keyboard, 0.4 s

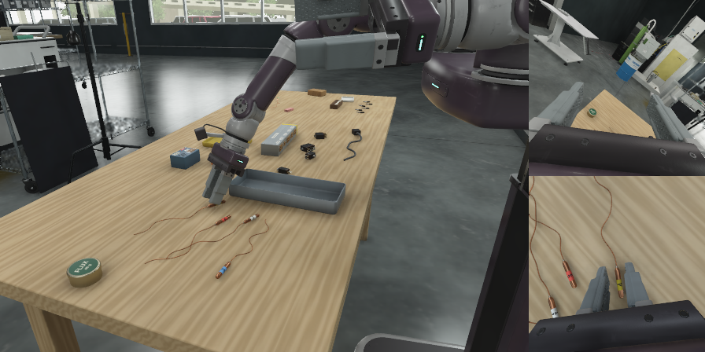R -132 403 791, -41 87 -28, -57 -1 82, 26. L 45 17 427, -99 7 9, 5 -41 91, 94. Base. Camera 431, -1 41 91, 100 2 0

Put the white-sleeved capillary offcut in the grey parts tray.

R> d67 r41 s27 q8 l1
